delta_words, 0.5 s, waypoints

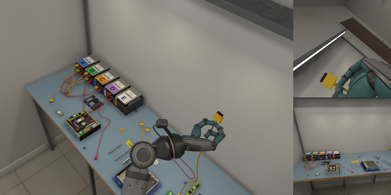R 238 474 383, 60 -16 78, 79 -1 -61, 0, tips 16 31 91, 16 43 92, 6 37 55. Base. Camera 1203, 7 72 70, 99 -10 0

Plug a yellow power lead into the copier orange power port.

R right 97 down 65 away 35 cw 6 tipleft 1 open 1t499505497i501495497m500500500 B500500500
